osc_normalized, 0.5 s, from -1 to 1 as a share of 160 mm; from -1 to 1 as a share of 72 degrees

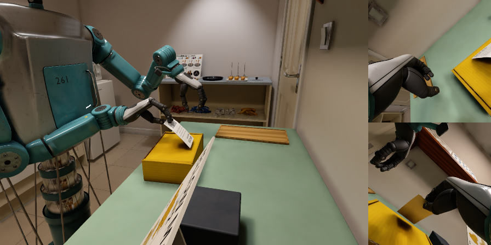R 450 19 947, 86 -3 -50, 50 -1 86, 0, tips 16 42 123, 21 52 125, 5 53 125. L 505 189 950, 3 0 -100, -100 1 -3, 30, tips 15 -24 124, 21 -69 125, 4 -69 125. Base. Camera 639 -614 1162, -20 93 -32, 98 20 -3

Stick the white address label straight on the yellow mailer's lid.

[-0.099, 0.006, -0.277, -0.011, 0.001, -0.009, 1.00, 0.006, 0.007, -0.004, 0.000, 0.000, 0.000, 0.000, 0.000, 0.000, -0.013, -0.358, -0.097, 0.000, 0.000, 0.000, 0.37, 0.000, 0.000, 0.000, 0.000, 0.000, 0.000, 0.000, 0.000, 0.000, 0.000, 0.000, 0.000]
